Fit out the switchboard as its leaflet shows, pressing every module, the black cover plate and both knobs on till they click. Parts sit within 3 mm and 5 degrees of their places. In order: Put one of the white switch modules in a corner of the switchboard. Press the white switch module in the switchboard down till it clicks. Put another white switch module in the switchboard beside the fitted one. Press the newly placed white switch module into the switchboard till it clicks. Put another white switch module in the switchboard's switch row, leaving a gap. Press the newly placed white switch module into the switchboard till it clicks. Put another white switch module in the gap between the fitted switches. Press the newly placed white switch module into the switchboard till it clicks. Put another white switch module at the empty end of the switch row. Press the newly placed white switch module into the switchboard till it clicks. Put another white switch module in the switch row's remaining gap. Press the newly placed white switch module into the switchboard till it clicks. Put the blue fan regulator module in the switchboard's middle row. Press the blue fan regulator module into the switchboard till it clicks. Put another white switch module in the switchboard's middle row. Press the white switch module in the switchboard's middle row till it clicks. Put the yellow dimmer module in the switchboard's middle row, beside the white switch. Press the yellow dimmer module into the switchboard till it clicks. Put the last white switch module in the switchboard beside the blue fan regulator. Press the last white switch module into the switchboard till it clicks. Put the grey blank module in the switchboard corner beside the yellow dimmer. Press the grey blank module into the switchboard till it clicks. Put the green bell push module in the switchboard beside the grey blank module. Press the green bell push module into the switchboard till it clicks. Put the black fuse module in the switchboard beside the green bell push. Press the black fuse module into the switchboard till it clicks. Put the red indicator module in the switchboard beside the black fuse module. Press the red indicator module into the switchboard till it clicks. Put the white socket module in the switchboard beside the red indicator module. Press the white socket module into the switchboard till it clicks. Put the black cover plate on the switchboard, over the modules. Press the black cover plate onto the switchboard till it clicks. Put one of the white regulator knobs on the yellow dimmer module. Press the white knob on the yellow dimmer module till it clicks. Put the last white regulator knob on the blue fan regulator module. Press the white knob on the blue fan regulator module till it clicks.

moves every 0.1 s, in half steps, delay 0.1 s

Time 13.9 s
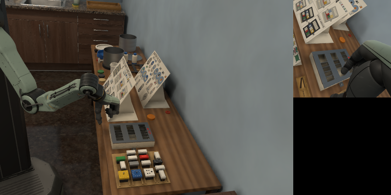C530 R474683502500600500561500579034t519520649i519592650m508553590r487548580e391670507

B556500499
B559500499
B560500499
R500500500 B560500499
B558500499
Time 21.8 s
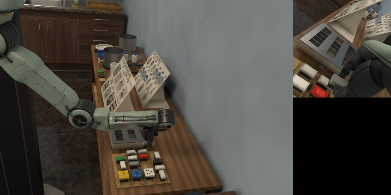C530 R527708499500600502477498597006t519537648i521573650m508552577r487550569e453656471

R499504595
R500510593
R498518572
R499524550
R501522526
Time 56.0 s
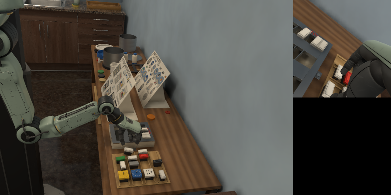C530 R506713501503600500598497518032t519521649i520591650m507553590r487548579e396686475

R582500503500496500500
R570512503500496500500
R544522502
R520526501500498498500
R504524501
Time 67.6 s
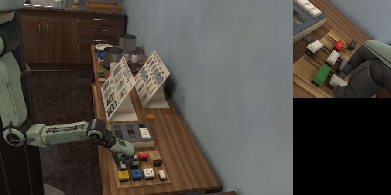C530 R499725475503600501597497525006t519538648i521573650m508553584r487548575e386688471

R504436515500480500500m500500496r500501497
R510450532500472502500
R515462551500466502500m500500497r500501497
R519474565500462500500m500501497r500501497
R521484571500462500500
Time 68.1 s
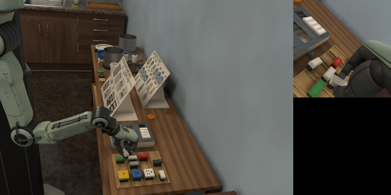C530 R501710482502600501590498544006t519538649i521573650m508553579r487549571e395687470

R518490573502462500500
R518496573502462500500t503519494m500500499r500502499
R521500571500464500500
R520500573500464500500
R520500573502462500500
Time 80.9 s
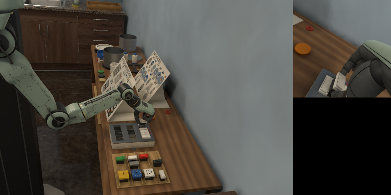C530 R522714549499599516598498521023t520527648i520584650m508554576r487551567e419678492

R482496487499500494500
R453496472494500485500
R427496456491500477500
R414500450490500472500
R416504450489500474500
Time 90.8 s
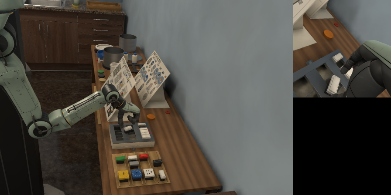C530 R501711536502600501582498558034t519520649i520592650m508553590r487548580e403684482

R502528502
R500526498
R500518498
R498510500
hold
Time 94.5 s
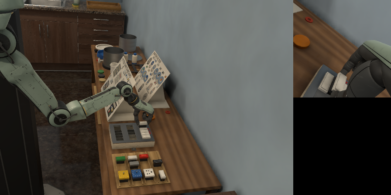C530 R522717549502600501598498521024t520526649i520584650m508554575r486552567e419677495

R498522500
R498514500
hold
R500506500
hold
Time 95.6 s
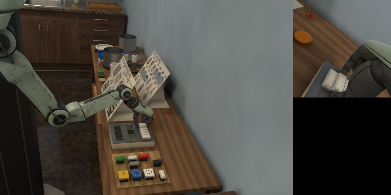C530 R522721549502600501598498521027t520524649i520586650m508554575r486552567e419677495

R500492500t500497500i500503500
R500476500t500495500i500507500m500499504r500499504
R494464497i500505500m500498508r500499506
R469472490498500502500t500498500m500498509r500499506
R448490483497500506500m500499509r501499506
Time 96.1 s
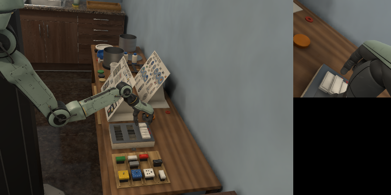C530 R522716549503600501598497521034t520520649i520592650m508553579r486551570e419677495

R455502486m500500506r501499506
R477510493r500498505
R492520497m500501502r500499503
R500524500r500499502
R500524500m500500501
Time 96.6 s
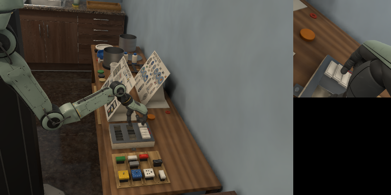C530 R513717546501600500598499521034t520519649i520592650m508552589r486549579e413680492

R496528497
hold
R496524497
Ri499500500
hold
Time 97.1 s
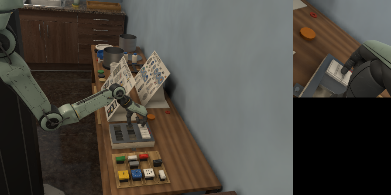C530 R514719546502600501598498521034t520519649i520592650m508552590r487548580e412680491

R496516499
R498506498e504488501
R498490498i501500501e504474501
R500474498e504462501
R500468500e504464501
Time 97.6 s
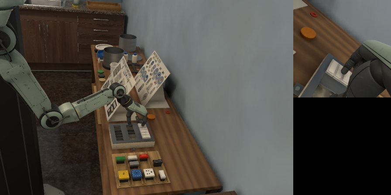C530 R513717546501600500598499521034t520519649i519593650m508552590r487548580e412678491

R498478500e502476500
hold
hold
hold
hold
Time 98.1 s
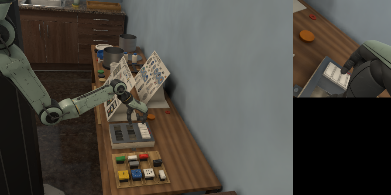C530 R513714546500600500598500521034t520519649i520592650m508552590r487548580e412673491

hold
R501484494500492500500t500502500i500499500
R500468484500482500500
R501464464500474500500
R502470444500468500500
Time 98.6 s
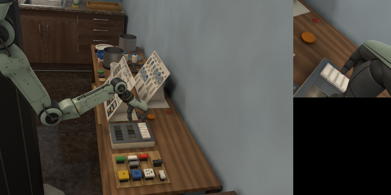C530 R513709544500600500595500530032t520521649i520592650m508552590r487548580e412673490

R501478430500464500500
R502486424500464500500
R504494424502464502500
R502500422500464502500
R502500422500464500500
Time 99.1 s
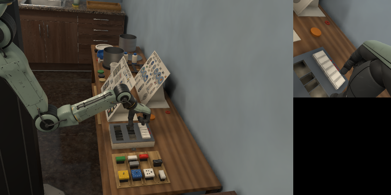C530 R514704524501600501579499561032t520521649i520591650m508552590r487548580e413674481

R502500422500464500500
R502500422500462502500
R504500422500462502500
R504502422500464502500
R504500422500464502500
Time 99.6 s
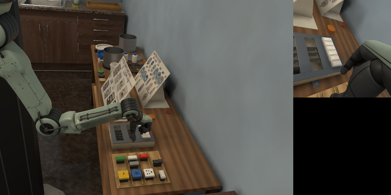C530 R514704502501600502553498585032t520521649i520591650m508552590r487548580e418672473

R502500422500464500500
R502500424500464500500
R502502424498462502500
R504506424498462502500
R504516424500464502500
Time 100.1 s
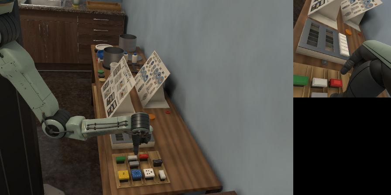C530 R515705480501600502519497598032t520521649i520591650m508552590r487548580e429667464

R502526428500464502500
R502540438498464502500
R502550452498464502500
R502548472498470500500
R501538490498480500500
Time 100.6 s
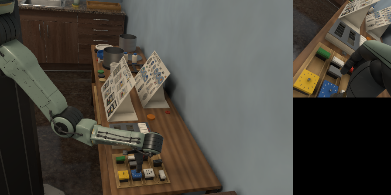C530 R515715464499600503485497599032t520521649i520591650m508552590r487548580e442657455

R498522498498490500500
hold
hold
hold
R504512503500498500500
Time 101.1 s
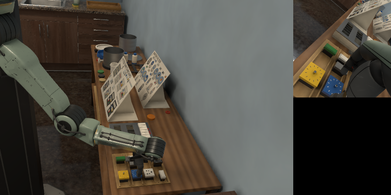C530 R515719463499600503478497598032t520521649i520591650m508552590r487548580e445655454

R505526505
R504528503
R502522500
R500518500
R500514500
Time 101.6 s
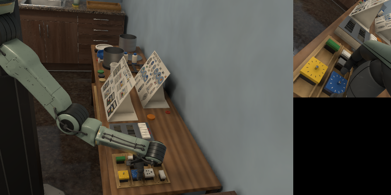C530 R516725464499600503477497597032t520521649i520591650m508552590r487548580e447653454

hold
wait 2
Rt500502500i500497500
Rt500505500i500494500
hold
Rt500505500i500494500
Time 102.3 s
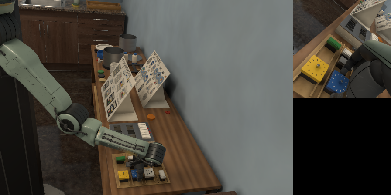C530 R516726464499600503477497597029t520523649i520589650m508552590r487548580e447653454

Rt500499500i500498500
Rt500506499i501491498m500500499r500500499
Rt501514497i502484496m500500496r500500496
Rt501520496i502480495
R500496500i502482496m500500496r500500496
R500470500t501520496i502481496m500500496r500500497
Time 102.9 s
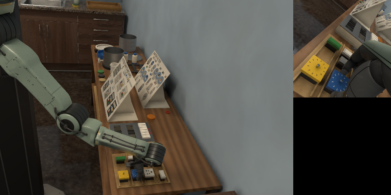C530 R516726464499600503477497597024t520525649i520584650m508552586r487548577e447653454

R500442502i503482496m500500496r500500497
R497434510m500500496r500500497
R495440524m500500496r500501497
R493452550
R490464573i502481495m500500496r500501497
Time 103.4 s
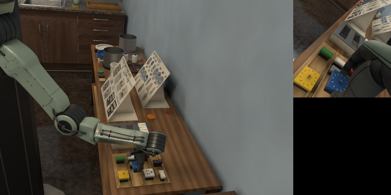C530 R516713466500600503477498597024t519526649i520584650m508552580r487548572e444655456

R488478591
R485488599
R485494599t502520495m500502499r500501498
R485500599
R484500601
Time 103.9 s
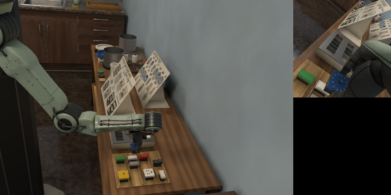C530 R512707490499600502477498597024t519526649i520584650m508553576r487550569e440661467

R484500601r500502499
R487498599
R485500599
R485500599502502498500
R485502599
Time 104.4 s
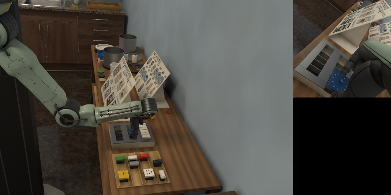C530 R508707519499600502477498597025t519526648i520584650m508554576r487552567e436663479

R485504599
R485510595
R490518577
R493524554
R497522526
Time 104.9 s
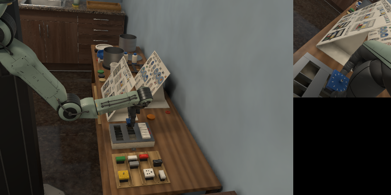C530 R504710544499600502478498598025t519526648i520584650m508554576r487552567e435662489

R499516508
hold
hold
hold
R502508500500502500500
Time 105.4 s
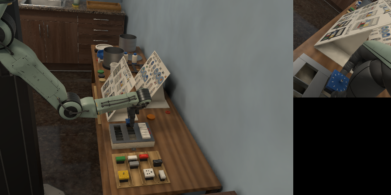C530 R504714548500600502478497598025t519526648i520584650m508554576r487552567e435662490

R502516500500504500500
R500522500
R498526500
R498526500
R498524500
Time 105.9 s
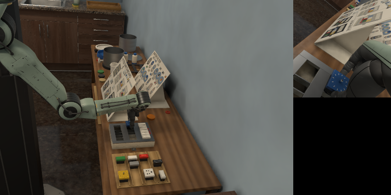C530 R504718548500600503480497598025t519526648i520584650m508554576r487552567e434662490

R498518500
hold
hold
R498500498t502510498i501491498
Rt500499500i500499500
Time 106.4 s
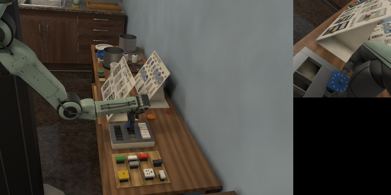C530 R504721548500600503480497598025t519526648i520584650m508554576r487552567e434662490

R498498500i500501500
R498496500t500499500
R500496500
R500492500t500499500i500501500
R500476500t500495500i500505500m500500501r500500501
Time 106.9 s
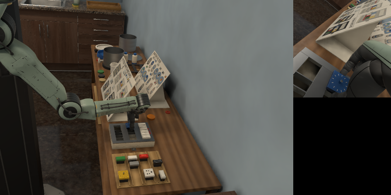C530 R504721548500600503480497598028t518523648i520586650m508554576r487552567e434662490

R499462496498500500500t501494500i500508500m500499506r500498505
R499470478488500498500t501496500i500505500m500500507r500498506
R497488461480500497500t501500500m500500507r500499506
R498502469486500498500m500500507r500499507
R498512484m500499506r500499506
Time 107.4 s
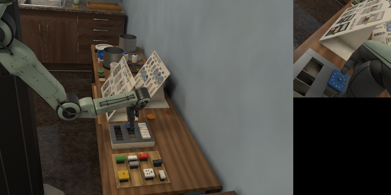C530 R504715542501600494480507598036t519519648i519592650m508554584r487550573e433663490

R499518494498500500500r500498505
R500522498m500499502
R500524500
R500528498
R501528496
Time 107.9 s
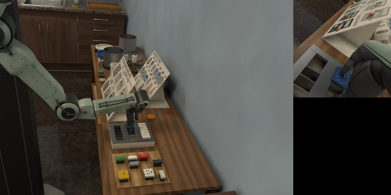C530 R504718541502600494480507598033t519520648i520591650m508552589r487548579e433663490

hold
R501526496i499502501
Ri499503501
R501522496t500501500i499502501
R501502496t500505500
R501482494t500508500
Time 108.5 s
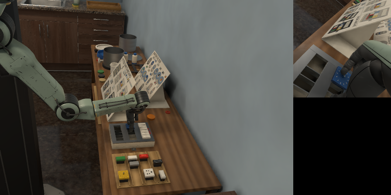C530 R504718541501600495479505598033t519520648i520590649m508552589r487548579e433663489

R504474486496500499500t500511500
R504474472t500501500i501496499
R504480442502500500500t500504499i501489498m500500499r500500499
R509486416504500501500t500499500i500498500m499500500r500500501
R513494407504498501500t500503500i500498500
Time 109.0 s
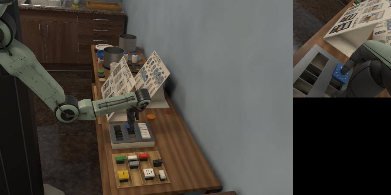C530 R504713534501600494480506598024t519528648i520588649m508552589r487548579e433664486

R511498405504498503500i500498501m500500501r500500501
R511500405504500503500t500503500
R511502407504500503500t500503500i500496500
R511506407504498503500t500503500i500495500
R510512411504498503500t500501500i500497500r500500499
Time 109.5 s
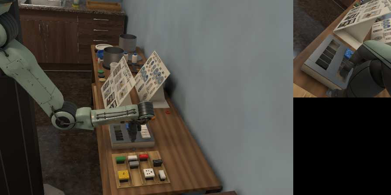C530 R507712508501600499479501598018t520531648i520584650m508552589r487548580e433665475

R508522424504500501500t500508498i501490498m500500498r500501497
R506528442502500500500t500501500i500498500m499500500r500500499
R505524466t500502499i500496499
R502518488t500507498i501492498m500500498r500500498
R500510498500500500500t500499500i500500501m500500501r500500501
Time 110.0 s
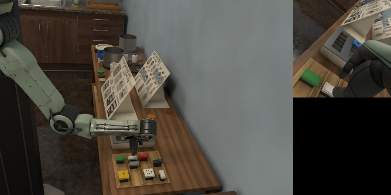C530 R509718490500600503478497598011t520535648i521578650m508552589r487548579e436663467

R500504500t500504499i500495499m500500499r500500499
Rt500494502i499506501m500500502r500500502
hold
R500502502i499506501
R500512502498500500500
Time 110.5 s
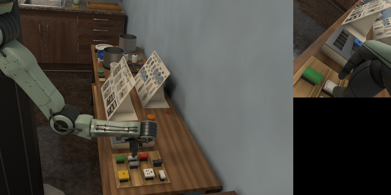C530 R510719490500600503478497598008t520537647i521575649m508552589r487548579e436663467

R500522500
R500524500
R500522500
R498518500
R500514500
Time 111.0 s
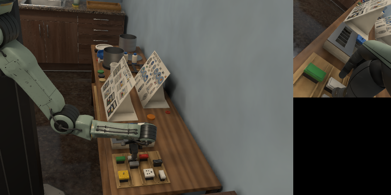C530 R510724490499600502478498598013t520534648i520579650m508552590r487549579e436663467

R500510500
R500506500
hold
hold
hold
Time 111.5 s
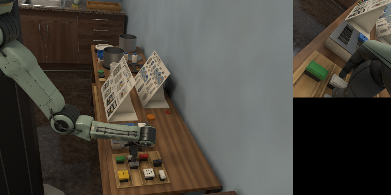C530 R510727490500600502478498598013t520534648i520579650m508552590r487549579e436663467

Rt500503500i500498500
Rt500505500i501496500
hold
Rt499504500i500496500
Rt500502499i500498499
Rt501509497i501491497m500500497r500500498
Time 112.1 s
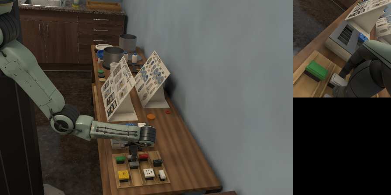C530 R510727490500600502478498598008t520537649i521576650m508552589r487549579e436663467

Rt502516495i502485495m500500496r500500496
Rt502518495i503483495
R500482498m500500496r500500496
R500450500t502517495m500500496r500500497
R499434506m500500496r500500497
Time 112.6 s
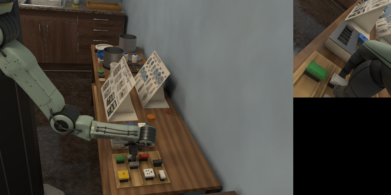C530 R510725490500600502478498598006t520539648i522575650m508552585r487549575e436663467

R497436520m500500496r500501497
R498446544
R496458572m500500496r500501497
R493472594
R492486604m500501497r500501497
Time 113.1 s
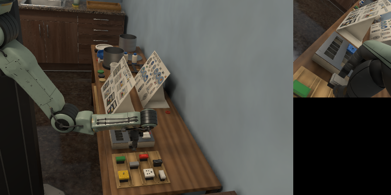C530 R509709499500600502478498598006t520539648i522575650m508552579r487550571e436663471

R494496608502500500500
R494504606
R493514594m500501499r500501499
R494524576
R498526548
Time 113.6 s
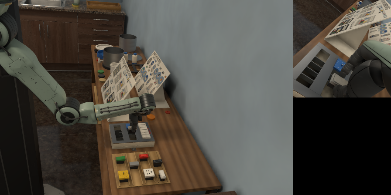C530 R507709528499600502478498597006t520539648i522575650m508554576r487551568e436663482

R499522520
R499514504
hold
R500502498
hold
